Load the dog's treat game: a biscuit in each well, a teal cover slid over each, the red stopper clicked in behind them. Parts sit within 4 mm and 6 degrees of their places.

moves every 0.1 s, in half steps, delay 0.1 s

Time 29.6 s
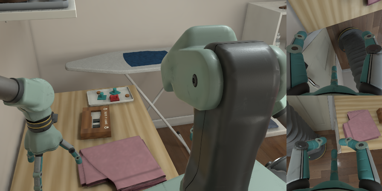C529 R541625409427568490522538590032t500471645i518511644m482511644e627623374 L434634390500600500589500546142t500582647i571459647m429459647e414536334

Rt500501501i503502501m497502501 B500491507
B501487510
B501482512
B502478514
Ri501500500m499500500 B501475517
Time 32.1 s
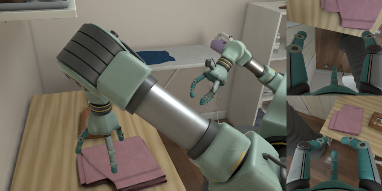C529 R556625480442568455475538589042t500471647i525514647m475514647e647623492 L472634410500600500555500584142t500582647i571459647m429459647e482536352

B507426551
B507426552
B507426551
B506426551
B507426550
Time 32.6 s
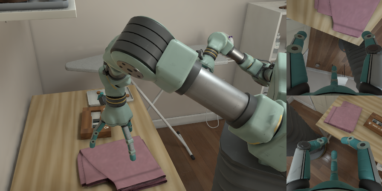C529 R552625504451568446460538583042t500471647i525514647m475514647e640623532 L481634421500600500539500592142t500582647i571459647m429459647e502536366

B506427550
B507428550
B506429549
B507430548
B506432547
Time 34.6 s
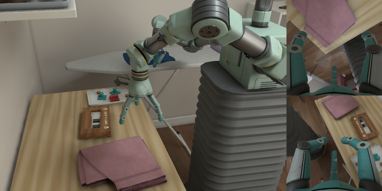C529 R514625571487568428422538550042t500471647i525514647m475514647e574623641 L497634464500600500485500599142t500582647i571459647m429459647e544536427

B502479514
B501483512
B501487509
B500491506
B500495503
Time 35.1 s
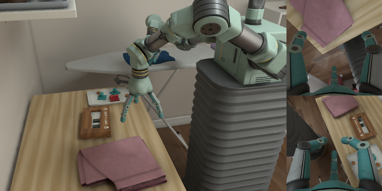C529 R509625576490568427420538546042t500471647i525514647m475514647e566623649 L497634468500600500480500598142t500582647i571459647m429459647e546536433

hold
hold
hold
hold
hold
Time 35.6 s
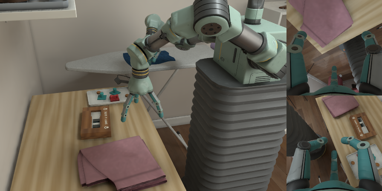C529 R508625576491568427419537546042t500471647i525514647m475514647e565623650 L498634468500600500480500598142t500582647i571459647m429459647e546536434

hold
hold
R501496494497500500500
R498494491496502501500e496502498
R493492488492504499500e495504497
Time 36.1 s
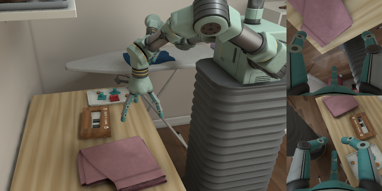C529 R508625577491568427419538545042t500471647i525514647m475514647e565623650 L498634468500600500480500598142t500582647i571459647m429459647e546536434

R490490485489506499500e497502497
R485486482484506500500e495506494
R481484477482508500500e495508494
R477482475477510501500e495512491
R473478473475512498500e495512491
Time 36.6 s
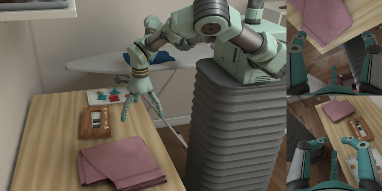C529 R505624574488561422421542545042t500471647i525514647m475514647e565624649 L498634468500600500480500598142t500582647i571459647m429459647e546536434

R468474472469514497500e494512490
R464470470465516495500e494514490
R459466469462518495500e493516488
R454462470460522492500e491518486
R448458476455524490500e493518485
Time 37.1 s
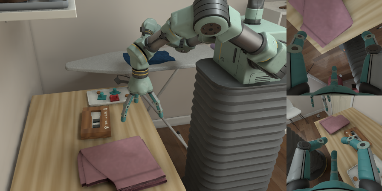C529 R498618568481544412426553542042t500471647i525514647m475514647e564626647 L498634468500600500480500598142t500582647i571459647m429459647e546536434

R444456479451526489500e492518484
R437452484449528485500e493520482
R433452491445530484500e492522481
R428452501441532479500e490524479
R422456510438534476500e490524479
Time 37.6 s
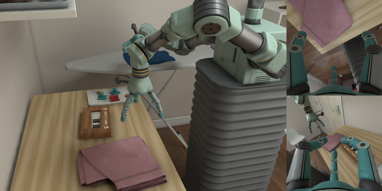C529 R485609564467515407439572533042t500471647i525514647m475514647e563630645 L498634468500600500480500598142t500582647i571459647m429459647e546536434

R416460521436536473500e490524479
R410466533434538471500e491524476
R408476546433542470500e491524476
R404490557432544466500e491526474
R405504567431544464500e491526474
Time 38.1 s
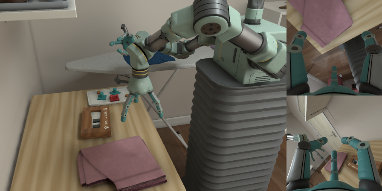C529 R466600569444483419460592508042t500471647i525514647m475514647e561634641 L498634468500600500480500598142t500582647i571459647m429459647e546536434

R405520577431546461500e488526473
R409536581430546460500e488524473
R415550582431546458500
R424560571430544457500
R434568555432540456500
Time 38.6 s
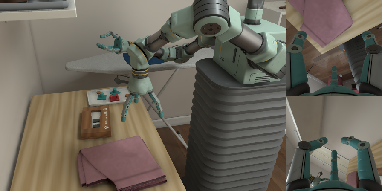C529 R446605585417470454483594469042t500471647i525514647m475514647e560639636 L498634468500600500480500598142t500582647i571459647m429459647e546536434

R446572532433534451500
R457578507436530449500
R466584487442524447500
R478592471448522444500e458492475
R489598462456518441500e456486479
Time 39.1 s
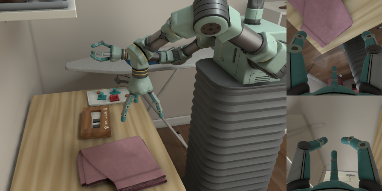C529 R433621593402487487500572431042t500471647i525514647m475514647e554640632 L498634468500600500480500598142t500582647i571459647m429459647e546536434

R502604456461516438500e456482482
R514608452469516438500e459482482
R529608450476514437500e459482482
R540606451484514438500e461482481
R548600457494512437500e462480482
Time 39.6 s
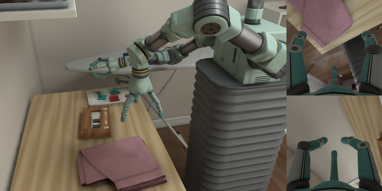C529 R433644585404527497516546413042t500471647i525514647m475514647e547638628 L498634468500600500480500598142t500582647i571459647m429459647e546536434

R553592466504510439500e461478481
R551576480515508446500e459476482
R547560497526504453500e460474484
R538540515535502458500e460472484
R527522529542500463500e460470484
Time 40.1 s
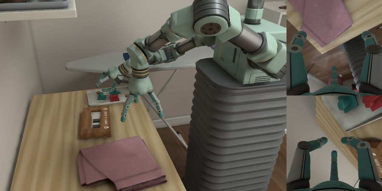C529 R443664579422563505526540412042t500471647i525514647m475514647e539633625 L498634468500600500480500598142t500582647i571459647m429459647e546536434

R518506540547498469500e462468482
R510496544548496473500e463468484
R507486546548494476500e466470484
R504480546545494478500e470472486
R505476543541494481500e473474486
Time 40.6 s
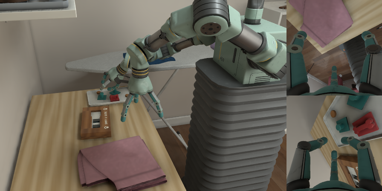C529 R447667587438574526539558428042t500471647i525514647m475514647e533627623 L498634468500600500480500598142t500582647i571459647m429459647e546536434

R502474537536496483500e476476486
R501474533531496484500e478478490
R502476527525498487500e481482490
R502478522521498490500e485486492
R504482517516498494500
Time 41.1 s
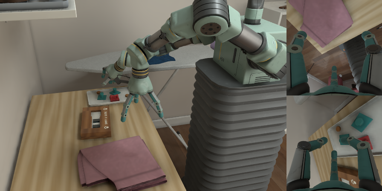C529 R448663596446573543549568446042t500471647i525514647m475514647e528622622 L498634468500600500480500598142t500582647i571459647m429459647e546536434

R505488512512498495500
R502492506
hold
hold
hold
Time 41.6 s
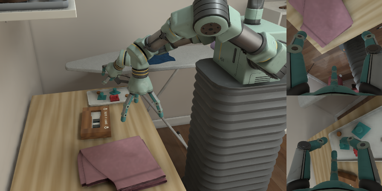C529 R448661598448571548552571452042t500471647i525514647m475514647e527620622 L498634468500600500480500598142t500582647i571459647m429459647e546536434

R502498499
R494510505
R485526513
R475544521
R468556524
R462564526
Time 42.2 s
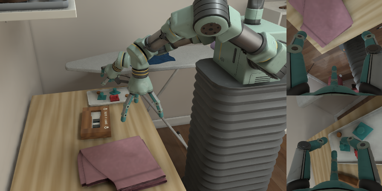C529 R445665600448571548552571452042t500471647i525514647m475514647e527621621 L498634468500600500480500598142t500582647i571459647m429459647e546536434

R459568529
R462564529
R465558530
R471550524
R477542522501502502500
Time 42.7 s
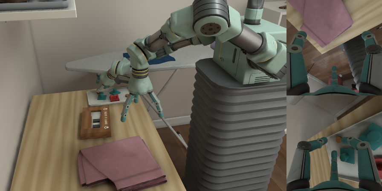C529 R437679606448571548552570452042t500471647i525514647m475514647e526624616 L498634468500600500480500598142t500582647i571459647m429459647e546536434

R482534515
R487524513
R494514508
hold
hold
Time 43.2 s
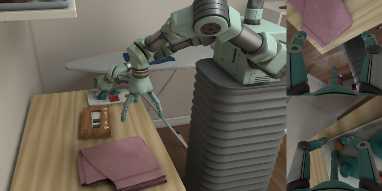C529 R432687610448570549551571452041t500471647i525514647m475514647e524626612 L498634468500600500480500598142t500582647i571459647m429459647e546536434

hold
R502500499t500506499i497499500m503499500
Rt500513499i490495500m510495500
R502502499i490495500m510495500
Rt500505500i494497500m506497500
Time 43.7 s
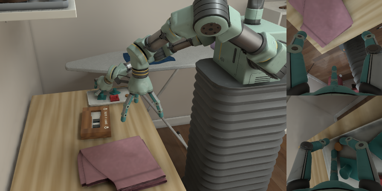C529 R432687610448570549552571452028t500480646i520511647m480511647e524626611 L498634468500600500480500598142t500582647i571459647m429459647e546536434

Ri498500499m502500499
R504496499t500502499i494498497m506498497
R504494499t500506497i490496495m510496495
R503490497t500507497i488495495m512495495
R505474496t500504498
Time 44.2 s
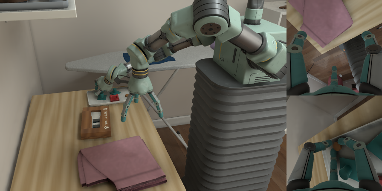C529 R432687610448570549552571452020t500487645i519508646m482508646e524626611 L498634468500600500480500598142t500582647i571459647m429459647e546536434

R506458492500498500500
R510440478500496500500
R512432458500490500500
R515436428500482500500
R517446402500476500500
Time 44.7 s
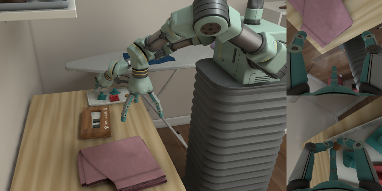C529 R433679606447571547553571454017t500489643i518506646m482506646e525624614 L498634468500600500480500598142t500582647i571459647m429459647e546536434

R521462378500468500500
R521470366500464500500e485500473
R521476363500462500500
R518478362500460500500
R519484361500458500500
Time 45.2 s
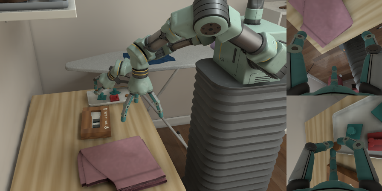C529 R436672581437570533562571467017t500489643i518506646m482506646e523623612 L498634468500600500480500598142t500582647i571459647m429459647e546536434

R518484362500456500500
R519490361500456500500
R518492362500456500500
R519496361497458500500
R518498362498458501500
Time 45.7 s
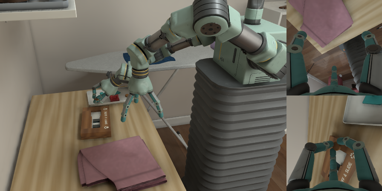C529 R439670552430571513570571488017t500489643i518506646m482506646e520624604 L498634468500600500480500598142t500582647i571459647m429459647e546536434

R519500364498462501500
R517504368500464500500
R518506378500468500500
R515512393500474500500
R513522419500482500500
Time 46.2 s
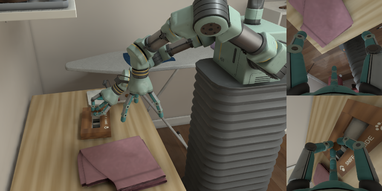C529 R442671524429571494570571506017t500489643i518506646m482506646e517625592 L498634468500600500480500598142t500582647i571459647m429459647e546536434

R508528444500488500500
R507524471
hold
hold
hold
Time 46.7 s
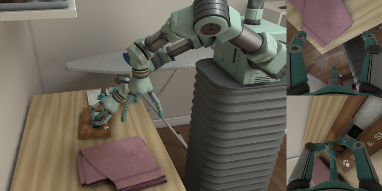C529 R443676515430571489570571511017t500489643i518506646m482506646e516627584 L498634468500600500480500598142t500582647i571459647m429459647e546536434

hold
hold
hold
R501496502
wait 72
R503502503
R503508503
R503512503
R503512503
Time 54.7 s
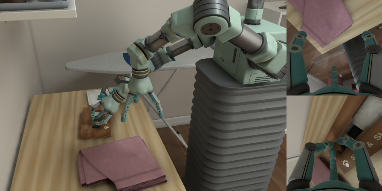C529 R443676515430571489570571511017t500489643i518506646m482506646e517628584 L498634468500600500480500598142t500582647i571459647m429459647e546536434

R503508500
hold
hold
hold
hold
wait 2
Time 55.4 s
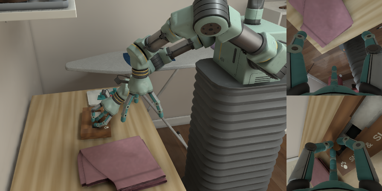C529 R443678515430571489570571511017t500489643i518506646m482506646e517628584 L498634468500600500480500598142t500582647i571459647m429459647e546536434

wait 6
Rt500498500i491499496m509499496
Rt500492502i497502499m503502499
Rt500485503i504506500m495506500
Rt500485503i507508501m493508501
Ri506508501m493508501
Ri504504501m496504501
Rt500498500
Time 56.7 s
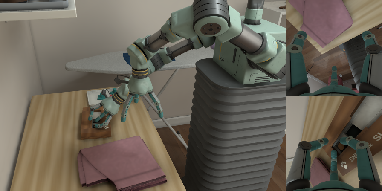C529 R443678515430571489570571511038t500473647i524513646m476513646e517628584 L498634468500600500480500598142t500582647i571459647m429459647e546536434

hold
R507486502
R515468508m499502501
R526450522m499502500
R537440544500498497500m500501500
R546446574501498494500m500499500
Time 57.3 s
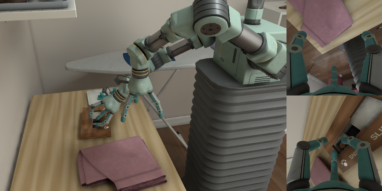C529 R445675516430571489570571511043t500471647i525515647m475515647e517627586 L498634468500600500480500598142t500582647i571459647m429459647e546536434

R552462600501496492500m500499500
R553478620502494490500
R555488628501494489500
R555490631503494487500
R555494631503494487500
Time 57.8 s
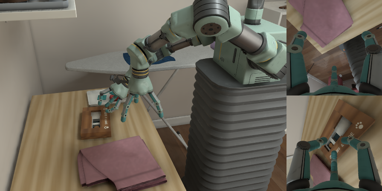C529 R455668536434574488573567513042t500471647i525515647m474514647e521623608 L498634468500600500480500598142t500582647i571459647m429459647e546536434

R555496631504492486500
R555502631504492486500
R555504631504492486500
R555508631503492487500
R557510630503492487500
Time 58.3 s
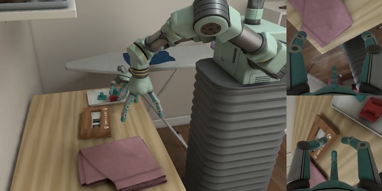C529 R466668563442580486578560519042t500471647i525515647m474514647e534614633 L498634468500600500480500598142t500582647i571459647m429459647e546536434

R555514628503494487500
R554516627504494489500
R552518621502494490500
R542524606504494492500
R527534585
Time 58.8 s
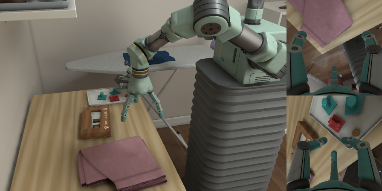C529 R477671590449585485582553523042t500471647i525515647m474514647e551603651 L498634468500600500480500598142t500582647i571459647m429459647e546536434

R513536557502498496500
hold
hold
hold
hold
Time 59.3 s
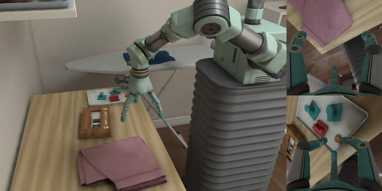C529 R481677602452586485583550525043t500471647i525515647m474514647e557600655 L497634468500600500480500598142t500582647i571459647m429459647e546536434

hold
hold
hold
R502498496
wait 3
R495512497
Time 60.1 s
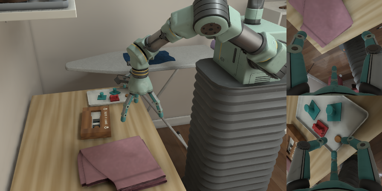C529 R481678601452587485583550525043t500471647i525515647m474514647e557600655 L498634468500600500480500598142t500582647i571459647m429459647e546536434

R486528493
R479540491
R479540491
R482534491
R488528495
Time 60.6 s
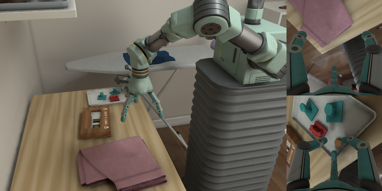C529 R477684600452587485583550525043t500471647i525515647m474514647e554604653 L498634468500600500480500598142t500582647i571459647m429459647e546536434

R495516497
R499506498501500502500
hold
hold
Rm501501500
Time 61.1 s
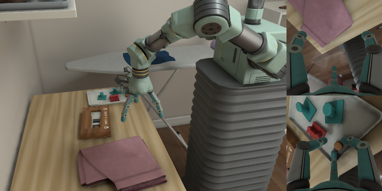C529 R476687600452586485583550526042t500471647i525514647m475514647e552606651 L498634468500600500480500598142t500582647i571459647m429459647e546536434

Ri500501500
R502500499t500508500i493496500m508497500
Rt500512500i490494500m511495500
R502502499t500512500i489494500m510494500
Rt500502499i497499498m503498498
R502500499t500501498i493498496m506498496
R502500499t500503497i490497494m510497494
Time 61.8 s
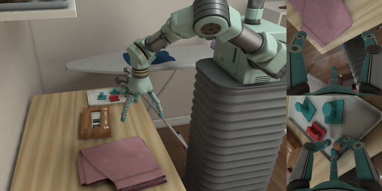C529 R476687600452586485583550526023t500483646i519509647m481508647e552607651 L498634468500600500480500598142t500582647i571459647m429459647e546536434

hold
hold
R503486497
R503470497
R501450492
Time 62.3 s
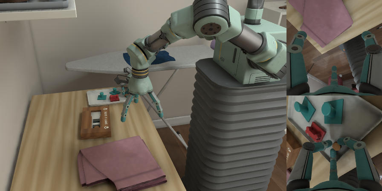C529 R476688600452587485583550526020t500485644i518507645m481507645e552607651 L498634468500600500480500598142t500582647i571459647m429459647e546536434

R496434477500502500500
R486432452
R471440425500504500500
R456456401500506500500
R448466385500508500500
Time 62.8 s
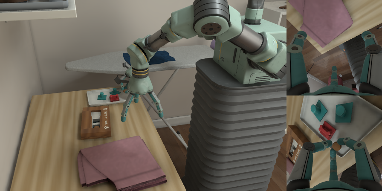C529 R474677594452586486583550525020t500485643i518507645m481507645e550604650 L498634468500600500480500598142t500582647i571459647m429459647e546536434

R443474378500508500500
R443478376500508500500
R443482376500508500500
R444486374501508502500
R444488374501508502500
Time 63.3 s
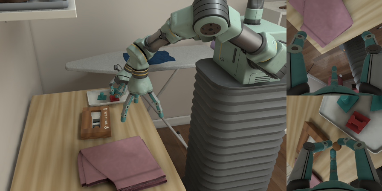C529 R462672570451587488584550520020t500485643i518507645m481507645e532612633 L497634468500600500480500598142t500582647i571459647m429459647e546536434

R444492374501508502500
R443496376500508500500
R444498377500508500500
R448502385500508500500
R454506395
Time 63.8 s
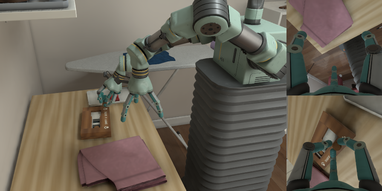C529 R449671545451587491585550515020t500485643i518507645m481507645e518616608 L498634468500600500480500598142t500582647i571459647m429459647e546536434

R463514416
R474524438500502503500
R485526463
hold
hold
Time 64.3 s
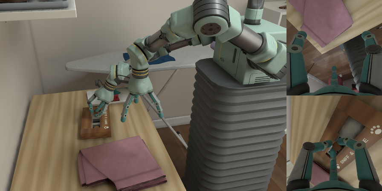C529 R441675528451587493586550513020t500485643i518507645m481507645e512618589 L498634468500600500480500598142t500582647i571459647m429459647e546535434

R503498500500500500500
hold
R503498500
hold
hold
hold
R503496500
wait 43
R503506503
R504516505
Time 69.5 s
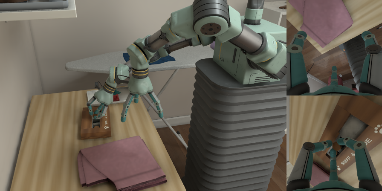C529 R441676527450587493586550513020t500485643i518507645m481507645e512618588 L498634468500600500480500598142t500582647i571459647m429459647e546535434

R504526505
R504524502
R503516500
hold
hold
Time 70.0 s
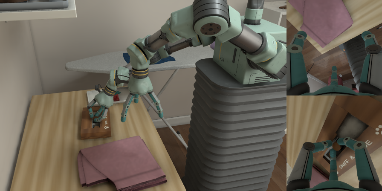C529 R441681528451587493586550513020t500485643i518507645m481507645e513620587 L498634468500600500480500598142t500582647i571459647m429459647e546536434

hold
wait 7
Rt500499500i491498497
Rt500496501i495500498m506501498
Rt500490502i501504500m499504500
Rt500487503i506507502m494507502
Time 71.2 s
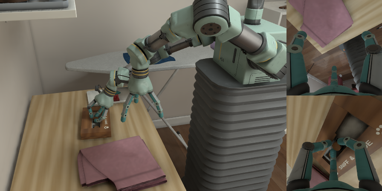C529 R441681528450587493586550513022t500483644i519508645m481507645e513621587 L498634468500600500480500598142t500582647i571459647m429459647e546536434

Ri506507501m493507501
Ri506505501m494505501
Ri503502500m497503500
Ri501500500
R503496500m499502501
R506484501
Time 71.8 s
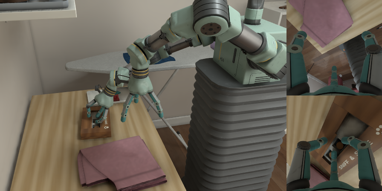C529 R441681528450587493586550513042t500471647i526515646m475514646e513621587 L498634468500600500480500598142t500582647i571459647m429459647e546536434

R508470501
R511456501
R513454503m501500500
R511464501m501499500
hold
